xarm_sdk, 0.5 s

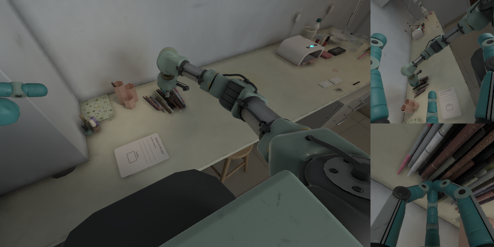R 702 -251 28, 39 -5 -92, -12 99 -11, 0, tips 0 -6 147, 7 4 147, -7 5 146. L 301 44 493, 1 -96 -26, -100 -1 -2, 142, tips 0 82 147, 71 -41 147, -71 -41 147. Head -28 51. Camera 94 -35 572, 55 -29 -78, -46 -89 0
right.set_servo_cartesian([702.2, -251.4, 27.5, -173.4, 22.1, -170.6])
right.set_gripper_position(0)
right.move_thumb(0.0, -6.1, 146.9)
right.move_index(6.5, 4.5, 147.1)
right.move_middle(-7.1, 4.6, 146.5)
left.set_servo_cartesian([300.8, 43.6, 492.9, -176.2, -74.6, -93.1])
left.set_gripper_position(850)
left.move_thumb(0.0, 82.0, 146.6)
left.move_index(71.1, -41.0, 146.5)
left.move_middle(-71.1, -41.1, 146.5)
head.move(-27.6, 51.0)

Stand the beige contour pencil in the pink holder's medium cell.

right.set_servo_cartesian([639.8, -254.4, 47.2, -177.1, 9.6, -172.2])
right.move_thumb(0.0, -1.6, 144.5)
right.move_index(1.6, 1.6, 144.2)
right.move_middle(-2.9, 1.0, 144.3)
left.set_servo_cartesian([300.9, 43.5, 492.9, -176.1, -74.6, -93.2])
